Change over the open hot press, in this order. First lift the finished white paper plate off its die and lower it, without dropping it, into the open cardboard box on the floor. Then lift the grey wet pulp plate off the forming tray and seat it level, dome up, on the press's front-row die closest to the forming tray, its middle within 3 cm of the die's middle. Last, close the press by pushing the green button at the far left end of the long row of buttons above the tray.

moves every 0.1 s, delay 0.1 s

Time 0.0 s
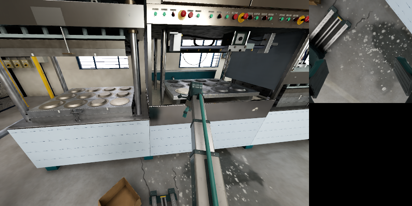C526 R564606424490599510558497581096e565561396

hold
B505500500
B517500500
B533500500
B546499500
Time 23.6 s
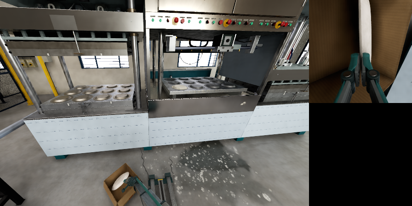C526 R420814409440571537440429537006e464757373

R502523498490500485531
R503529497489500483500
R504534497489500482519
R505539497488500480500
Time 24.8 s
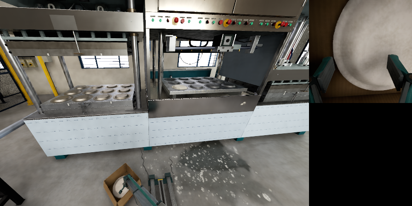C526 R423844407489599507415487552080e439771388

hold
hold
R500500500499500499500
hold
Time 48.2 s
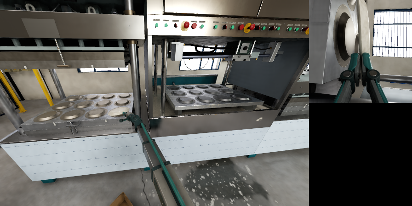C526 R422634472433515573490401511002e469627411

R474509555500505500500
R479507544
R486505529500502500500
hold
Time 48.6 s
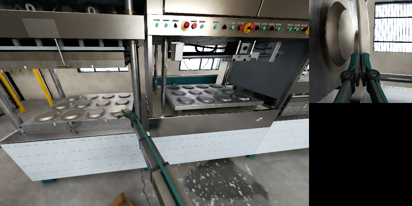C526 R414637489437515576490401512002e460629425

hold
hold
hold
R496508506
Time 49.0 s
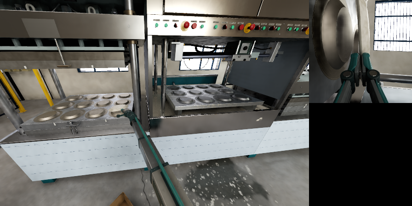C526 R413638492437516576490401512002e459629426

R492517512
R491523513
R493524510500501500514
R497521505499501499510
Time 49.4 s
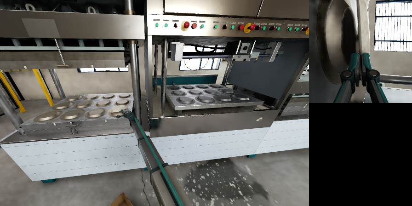C526 R411644495438516576490401512007e457634429

R499518502
R500517500497500497500
R500516499495500496500
R500511499
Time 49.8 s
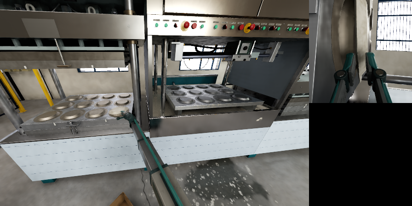C526 R410650495438520576487402515016e456637430

R501506499497500498500
R505502495
R509501489
R514500482
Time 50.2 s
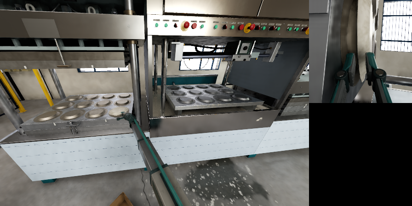C526 R412651494438522576486402517016e457637429

R517500479
R514500483
hold
hold
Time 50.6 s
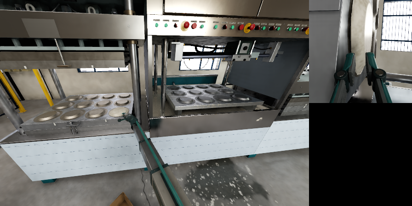C526 R416651489438522576486402517016e462637423

hold
hold
R509495486501500501484
R518489471502500501500
R527483455503500502500
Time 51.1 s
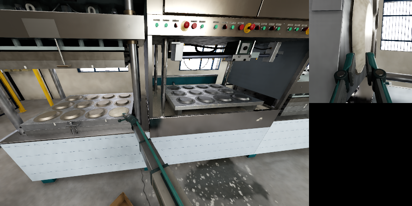C526 R418650485438521576487402516013e464637419

R532479446504500503500
R535477443504500504500
R537474443505501504500
R538468445505501504500
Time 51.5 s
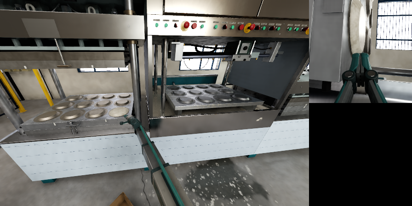C526 R430641466438515577491401512000e474633402

R538463449506502504500
R538457455506503504500
R538452460506504504500
R537446467507504504500
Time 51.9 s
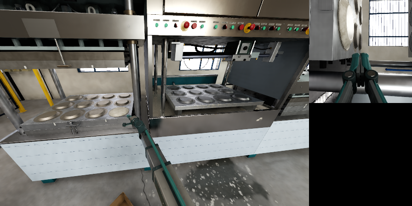C526 R441630453440508579495400506000e485626385

R537442474507505504500
R535438481507506504500
R533435487507507504500
R531433490507507503500
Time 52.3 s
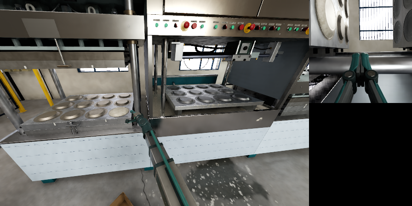C526 R453611446444500583499400499000e493614375

R531432493507507503500
R531432494507507503500
R531432494507508504500
R531432494507508504500
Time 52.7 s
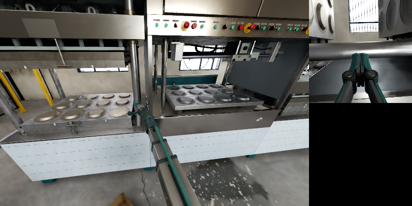C526 R463589444451492587502400492000e499600371

R531432494507508504500
R531431495507507504500
R531431495507507504500
R530431496507507503500
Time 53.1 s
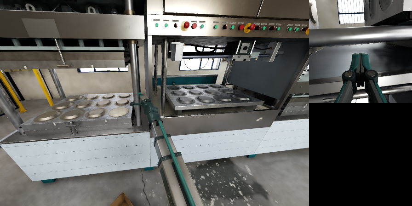C526 R474564442460483590505401484000e503585369

R529431496506507503500
R529431497506507503500
R528431498506507503500
R527430500506507503500
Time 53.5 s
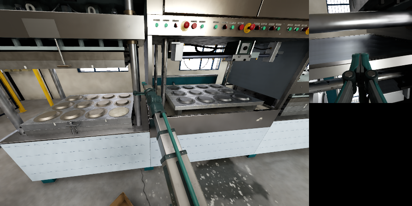C526 R482545441466478591506403478000e507570368

R526430501506507503500
R526430502506507502500
R526429503506507502500
R524429504506506502500
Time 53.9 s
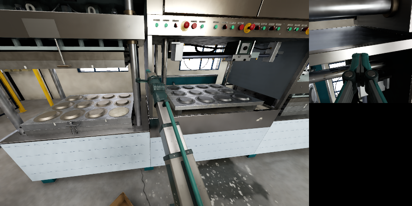C526 R490523442474471592507404472000e510553369

R523429505505506502500
R522429506505506502500
R522429507505506502500
R521428508505506502500
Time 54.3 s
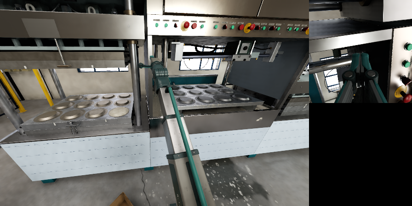C526 R497500443480466592507406467000e513535372

R519429509505505501500
R518430510504505501500
R517432510504505501500
R515440510503504501500
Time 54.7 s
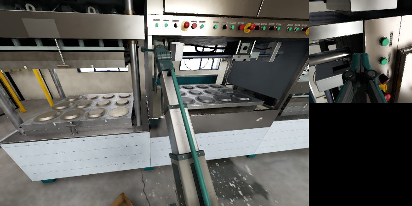C526 R504475447486461591506408462000e515516377

R512451508503503501500
R508468506502502500500
hold
hold
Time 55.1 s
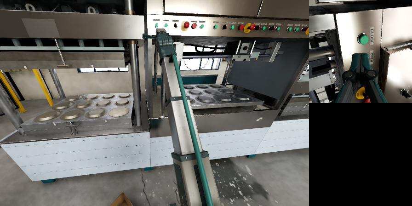C526 R506465449488460591505408460000e516506380

hold
hold
R498489513
R497478526
R496470536
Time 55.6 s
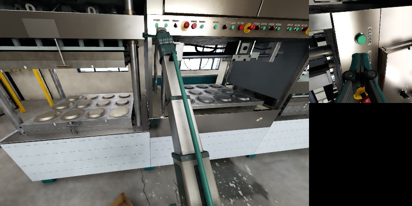C526 R506462452488459591505409460000e516503383

R496470537
R497477531
R498485525
R498492521
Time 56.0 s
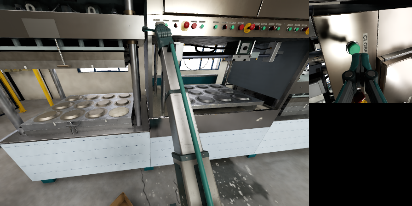C526 R505455461488460591505409460000e515495393

R498496518
R498498517
R498499516
R499499512
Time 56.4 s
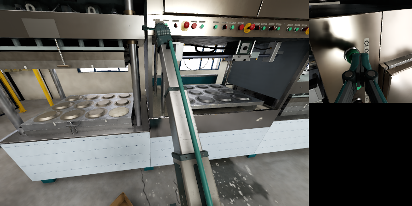C526 R504453467488459591505409460000e514493398

hold
R500500504
hold
hold
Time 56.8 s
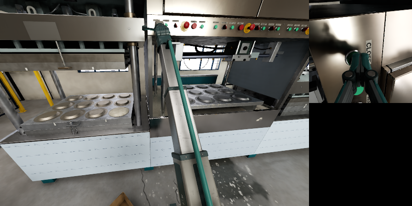C526 R504453469488459591505409460000e514493400

hold
R502503488
R504508472500500501540
R505519457500500501540
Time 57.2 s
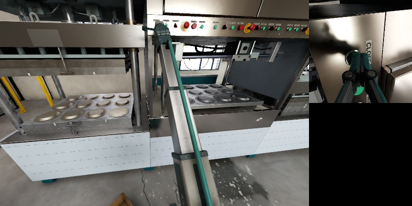C526 R505454466488459591505409460000e514494396

R506529448501500500540
R506540449500500500540
R505548454500500500540
R505552458500500500540
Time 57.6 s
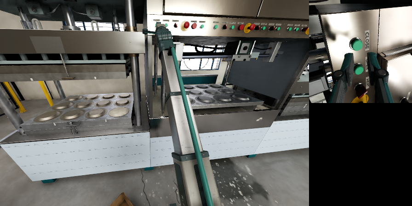C526 R506463452488459591505409459035e516505381

R504552462500500500540
R504546467500500500540
R503537473
R502524483
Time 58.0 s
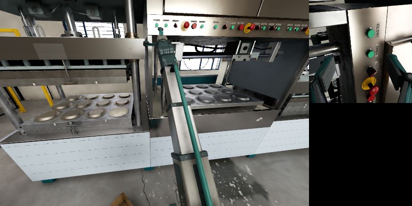C526 R508479440489459590506409459091e518520370

R501513491
hold
hold
hold
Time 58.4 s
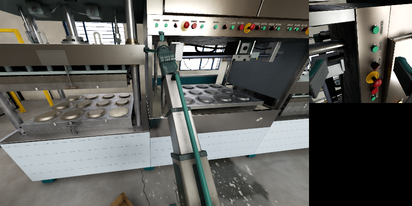C526 R508483437489459590506409459096e518524367

hold
hold
hold
hold
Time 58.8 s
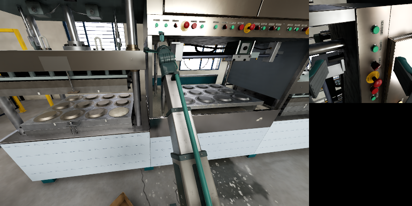C526 R508483437489459591506409459096e518524367

hold
hold
hold
hold
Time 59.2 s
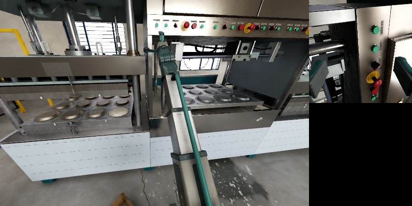C526 R508483437489459591506409459096e518524367

hold
hold
hold
hold
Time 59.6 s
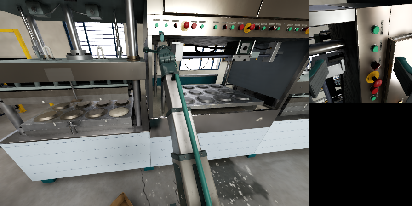C526 R508483437489459591506409459096e518524367

hold
hold
hold
hold
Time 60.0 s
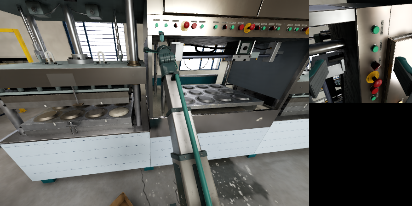C526 R508483437489459591506409459096e518524367

hold
hold
hold
hold
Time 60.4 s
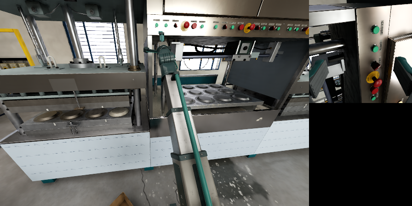C526 R508483437489459591506409459096e518524367

hold
hold
hold
hold
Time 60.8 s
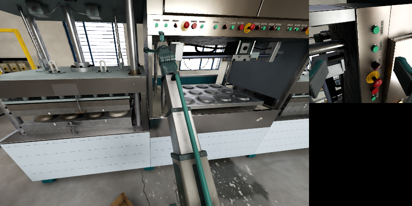C526 R508483437489459591506409459096e518524367

hold
hold
hold
hold
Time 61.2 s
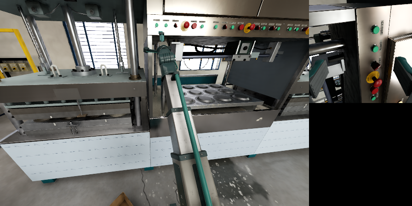C526 R508483437489459591506409459096e518524367

hold
hold
hold
hold
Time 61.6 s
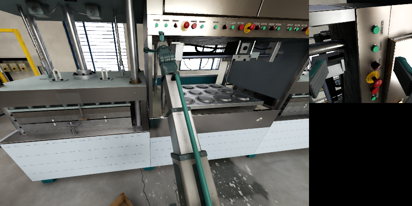C526 R508483437489459591506409459096e518524367

hold
hold
hold
hold
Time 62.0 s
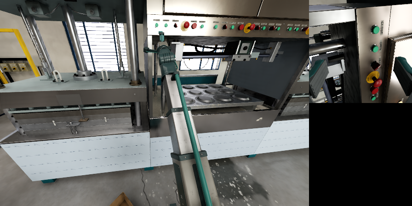C526 R508483437489459591506409459096e518524367

hold
hold
hold
hold
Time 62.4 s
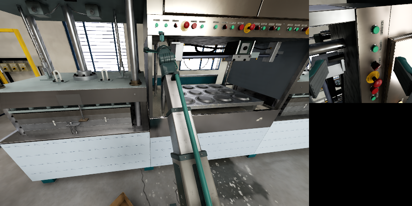C526 R508483437489459591506409459096e518524367

hold
hold
hold
hold
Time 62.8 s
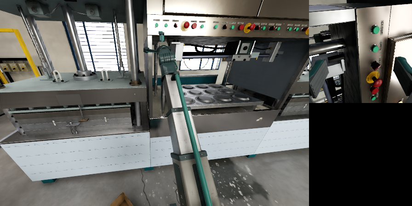C526 R508483437489459591506409459096e518524367

hold
hold
hold
hold
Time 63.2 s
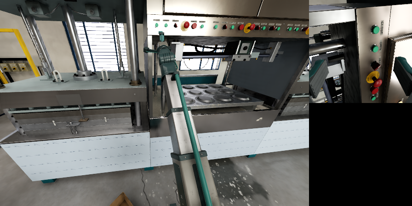C526 R508483437489459591506409459096e518524367

hold
hold
hold
hold
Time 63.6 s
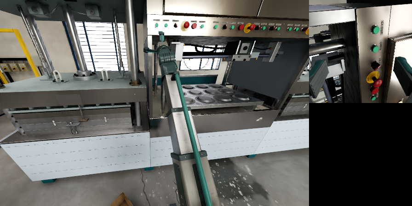C526 R508483437489459591506409459096e518524367

done
